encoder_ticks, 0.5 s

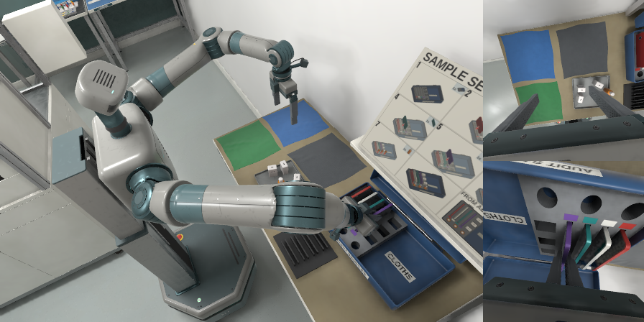R joints -60 139 8 103 -7 -21 -37, 717 -443 77, 68 4 -73, -6 100 0, 9. L joints 99 17 -87 87 98 -96 71, 630 29 269, 0 0 -100, 0 -100 0, 128. Torso joints 705. Base. Camera 239 -775 1078, 13 63 -77, 90 -40 -18
1367,3633,2139,3216,1971,1806,1622,9,3178,2244,1057,3040,3169,955,2852,128,705,0,0,2048

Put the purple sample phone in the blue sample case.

1342,3628,2153,3206,1961,1797,1623,0,3178,2244,1057,3040,3169,955,2852,128,705,0,0,2048
